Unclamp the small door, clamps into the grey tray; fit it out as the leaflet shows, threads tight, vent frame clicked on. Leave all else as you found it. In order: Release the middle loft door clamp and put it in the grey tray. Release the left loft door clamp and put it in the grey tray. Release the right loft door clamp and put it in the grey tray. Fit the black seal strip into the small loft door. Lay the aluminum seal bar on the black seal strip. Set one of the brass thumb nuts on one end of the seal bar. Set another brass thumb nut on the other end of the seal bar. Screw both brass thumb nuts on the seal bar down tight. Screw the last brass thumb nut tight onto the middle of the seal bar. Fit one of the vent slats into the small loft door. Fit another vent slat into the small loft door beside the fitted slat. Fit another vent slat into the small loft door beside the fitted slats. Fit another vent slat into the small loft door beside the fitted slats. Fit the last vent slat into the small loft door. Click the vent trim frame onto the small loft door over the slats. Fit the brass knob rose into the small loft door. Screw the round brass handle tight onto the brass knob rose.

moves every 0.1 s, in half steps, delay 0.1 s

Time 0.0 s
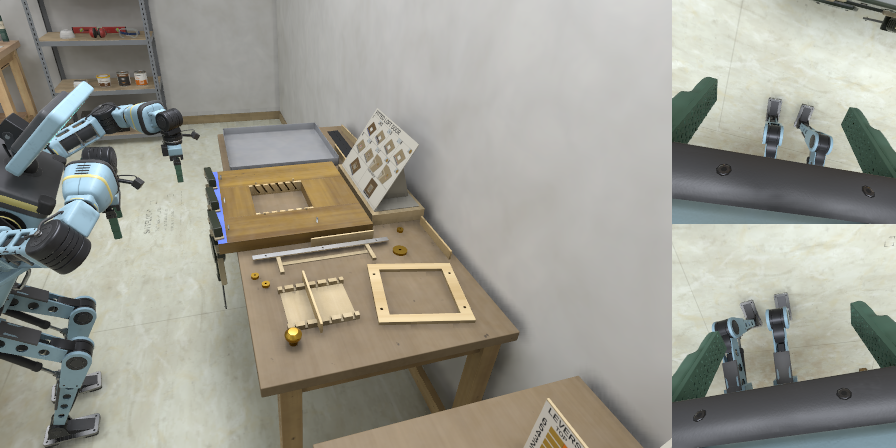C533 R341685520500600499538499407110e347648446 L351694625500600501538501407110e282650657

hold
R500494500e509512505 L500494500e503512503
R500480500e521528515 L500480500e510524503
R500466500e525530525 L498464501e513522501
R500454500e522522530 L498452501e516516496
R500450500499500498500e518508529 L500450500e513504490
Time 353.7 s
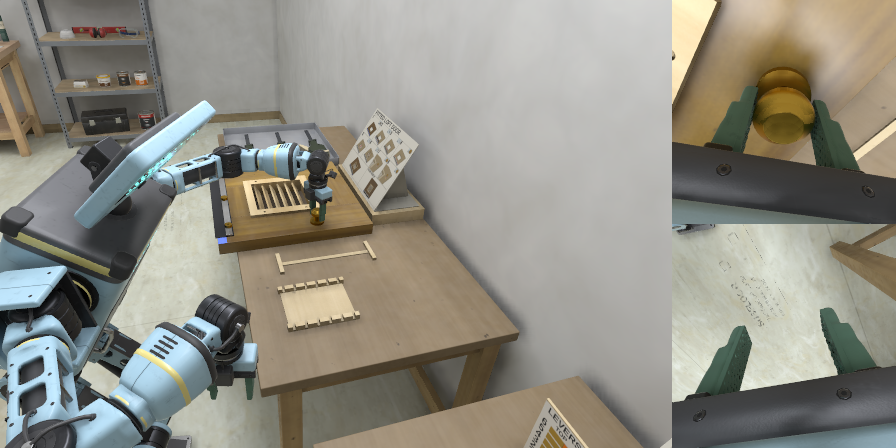C533 R450698389500600500600500502061e406651327 L486713588500600500554501416046e409660591

L497500499500608500500
L497500499500608500500e494496502
L497500499500608500500
L498500501500608500500
L498500501500608500500
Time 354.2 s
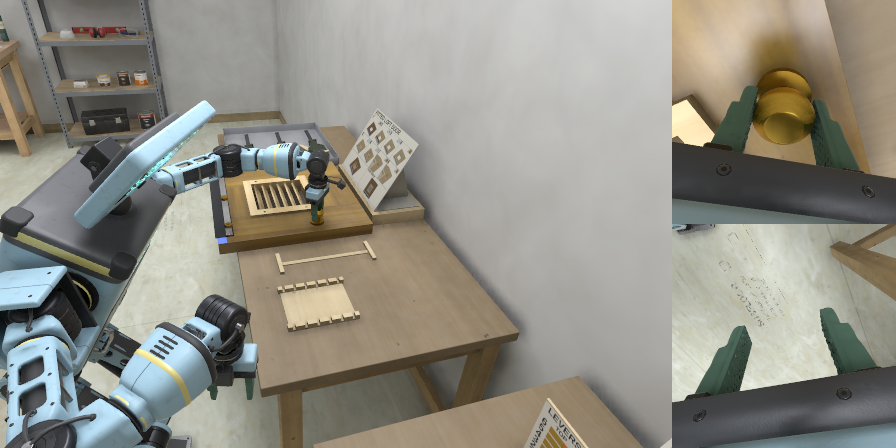C533 R450698389500600500600500502061e406652327 L486713587500600500456500410046e409660591

L498500501500608500500e496496501
L498500501500608500500
L498500501500608500500
L498500501500610500500
L498500501499610498500e497494503
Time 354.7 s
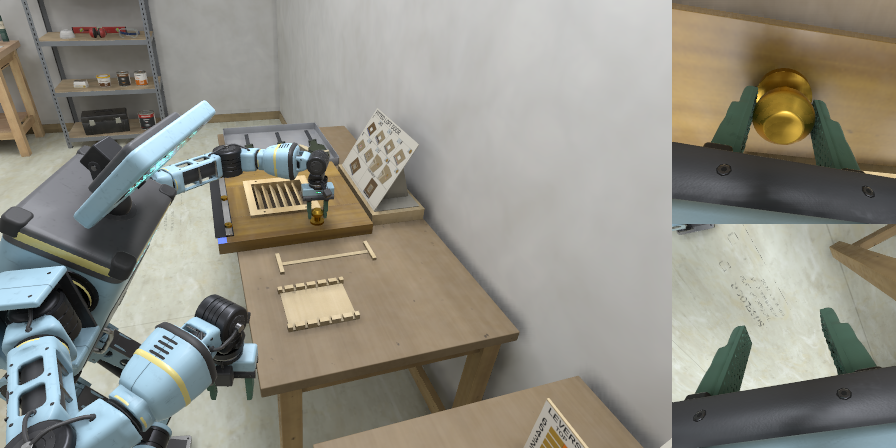C533 R450698389500600500600500502061e406651327 L486713587500600500400500491046e409660591

L499500503499608498500
L501500502499608498500
L501500502499608498500
L500500500500492500500
hold
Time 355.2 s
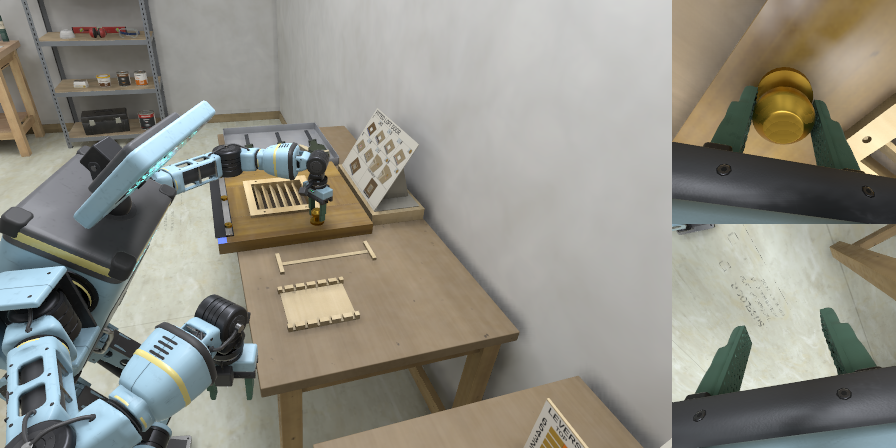C533 R450698389500600500600500502061e406652327 L486713587500600500439500579046e409660591

hold
hold
hold
L500500500500516500500
L500500500500538500500
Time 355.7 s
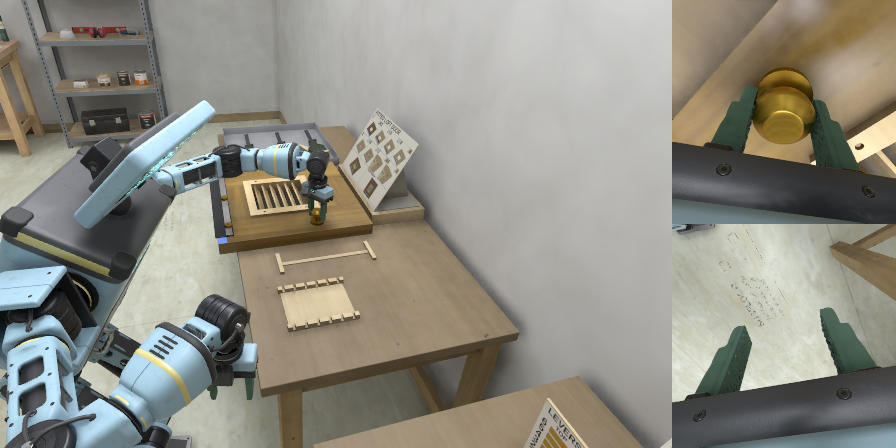C533 R450698389500600500600500502061e406652327 L486713587500600500424500565046e409661591

L500500500500552500500e500492500
L500500500500554500500
L500500500500556500500
L500500500500556500500
L500500500500554500500
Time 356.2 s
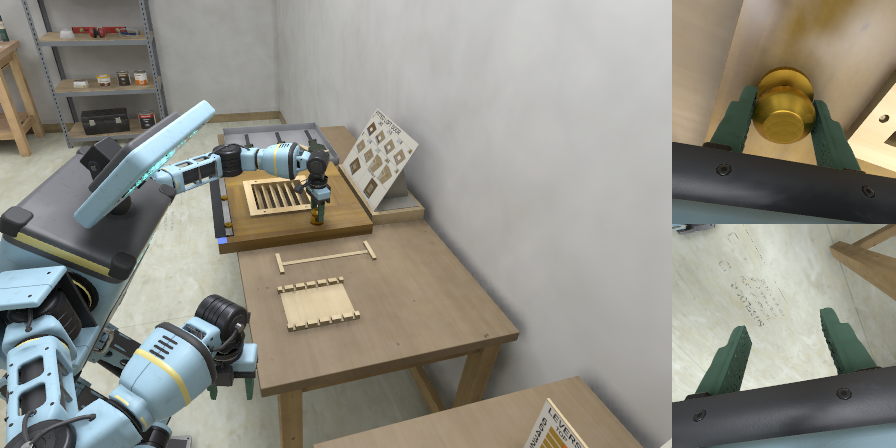C533 R450698389500600500600500502061e406651327 L486713587499600500459500591046e409660591

L499500498500552500500
L499500498500534500500
hold
L500500500500506500500
hold
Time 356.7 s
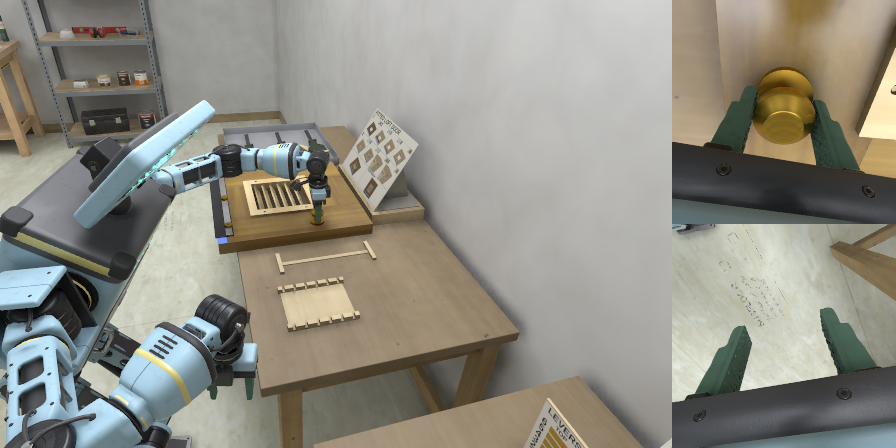C533 R450698389500600500600500502061e406651327 L486713587499600500485500599046e409660591

L500500500500504500511
hold
hold
hold
L500496500
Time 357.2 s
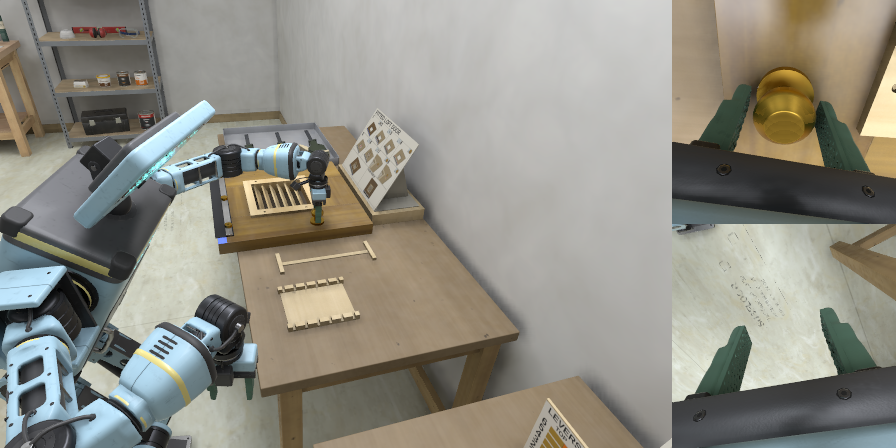C533 R450698389500600500600500502061e406651327 L486713587499600500486500599057e409660591

L500482500
L500462500
L499440498
L495428498500500500533
L474428499e484472513
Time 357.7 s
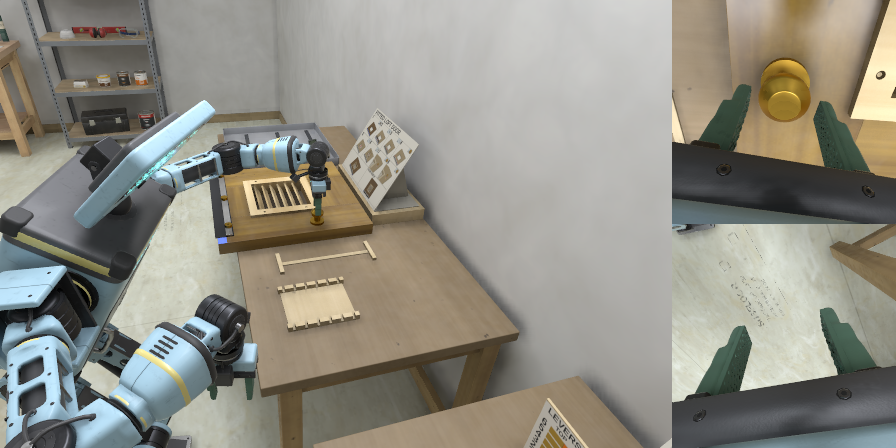C533 R450698389500600500600500502061e406651327 L486703587499600500487500599057e409657591

L454440499e463474525
L452458499
L465474499
L482488498
hold
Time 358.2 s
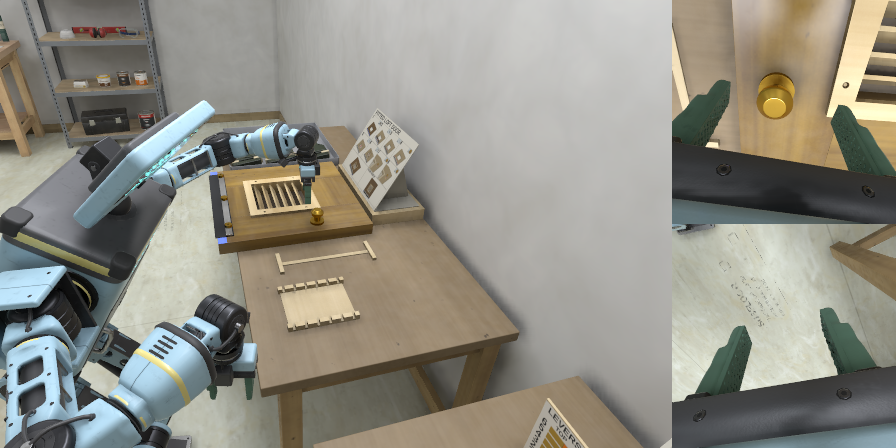C533 R450698389500600500600500502061e406652327 L476691587500600501486499599090e402652596

hold
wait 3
L500502500
hold
L500502500
hold
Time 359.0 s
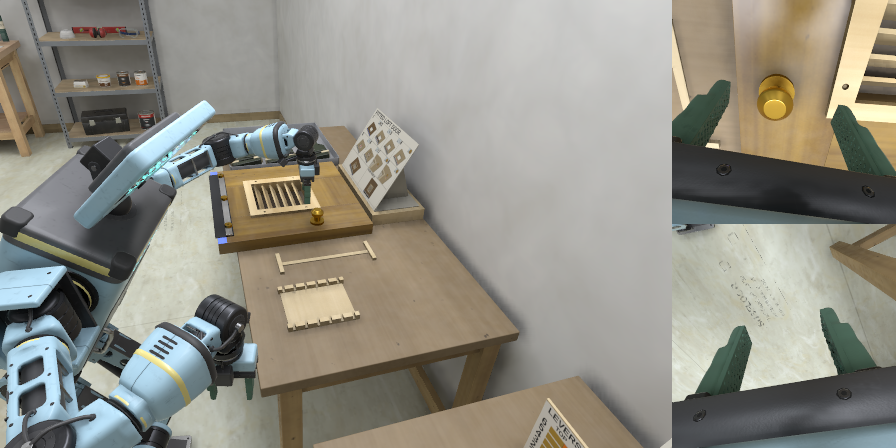C533 R450698389500600500600500502061e406652327 L476691587499600500487499599090e401652596

hold
hold
hold
hold
hold
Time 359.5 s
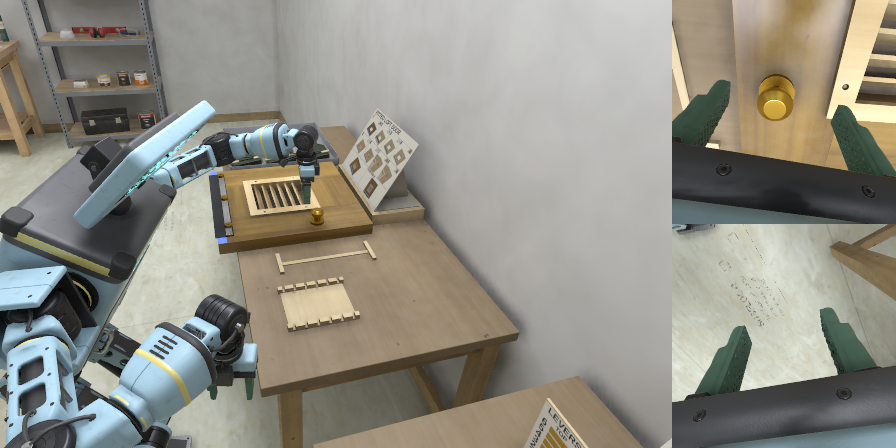C533 R450698389500600500600500502061e406652327 L476691587499600500487499599090e401652596

hold
hold
hold
hold
hold
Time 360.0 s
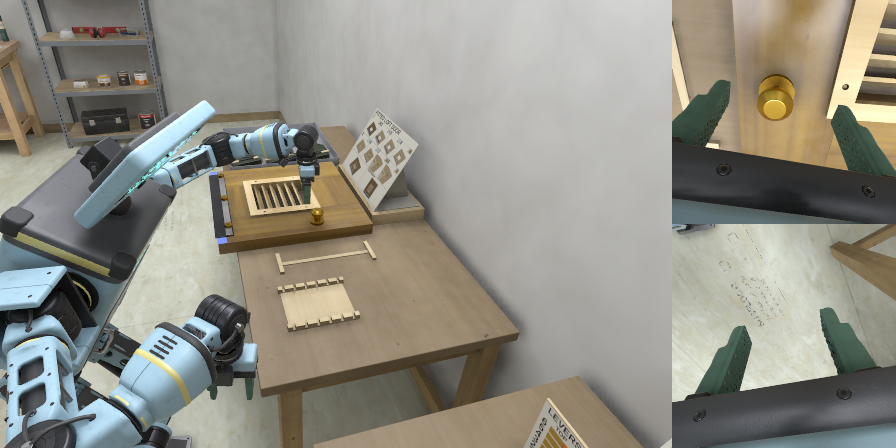C533 R450698389500600500600500502061e406652327 L476691587499600500487499599090e401652596

done
